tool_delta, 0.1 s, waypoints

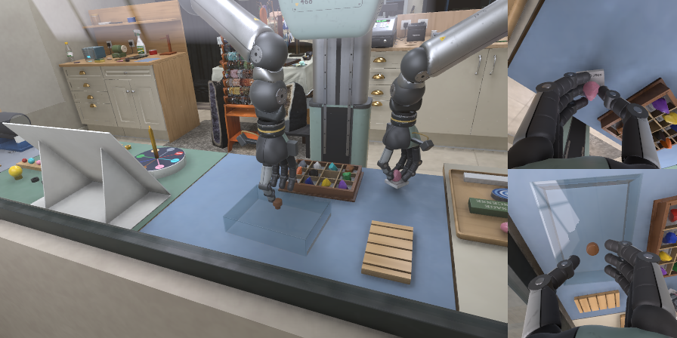R 18 403 680, 2 100 5, 50 -6 86, 38, tips 0 -29 145, 23 27 147, 0 27 147, -23 26 147. L 352 459 806, -1 100 1, -96 -1 -29, 19, tips 0 17 145, 23 -12 145, 0 -20 148, -23 -13 145. Base. Camera 1310, -4 45 89, 100 9 0

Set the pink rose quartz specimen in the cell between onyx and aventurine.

R500500500500500500501t500500500i500500500m500501500r500500500 L494508481500500499486t500492497i500500500m500510497r500500500 B500500500
